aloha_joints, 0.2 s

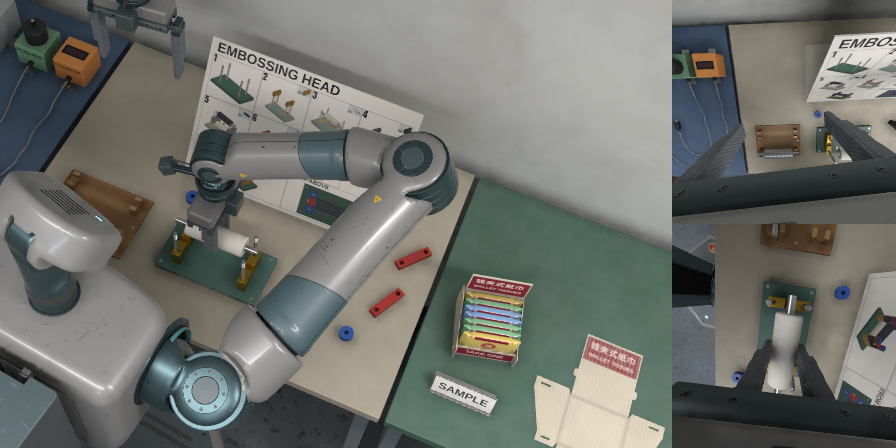R joints 111 19 -108 131 -82 69 12, 399 -39 111, -1 0 -100, 99 11 -1, 39. L joints 118 42 -97 106 -67 95 -103, 549 210 292, 0 0 -100, 22 -98 0, 128. Torso joints 634. Base. Camera -295 -489 1617, 48 16 -86, 47 -88 10
[2.064, 0.725, -1.692, 1.857, -1.165, 1.663, -1.795, 1.00, 1.942, 0.328, -1.893, 2.295, -1.423, 1.197, 0.203, 0.30, 0.634, 0.000, 0.000, 0.000]

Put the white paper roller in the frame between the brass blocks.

[2.065, 0.725, -1.692, 1.859, -1.165, 1.663, -1.793, 1.00, 1.885, 0.312, -1.945, 2.302, -1.520, 1.172, 0.244, 0.23, 0.635, 0.000, 0.000, 0.000]
